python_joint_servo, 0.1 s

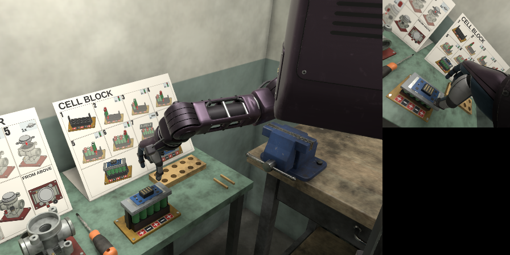R joints 11 33 -47 110 -7 -81 77, 420 -151 959, 4 0 -100, 91 -41 3, 35, tips 13 7 104, 13 72 105, 6 37 62, -8 34 55, -18 32 49. Torso joints 900. Camera 79 393 1415, 35 -81 -47, -92 -40 2
arm.servo_j([0.188, 0.578, -0.821, 1.920, -0.128, -1.409, 1.338])
arm.gripper.move(0.035)
arm.move_thumb(0.013, 0.007, 0.104)
arm.move_index(0.013, 0.072, 0.105)
arm.move_middle(0.006, 0.037, 0.062)
arm.move_ring(-0.008, 0.034, 0.055)
arm.move_little(-0.018, 0.032, 0.049)
torso.move(0.900)

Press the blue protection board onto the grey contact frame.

arm.servo_j([0.071, 0.587, -0.667, 2.001, -0.137, -1.402, 1.230])
arm.move_ring(-0.009, 0.034, 0.056)
arm.move_little(-0.018, 0.033, 0.050)
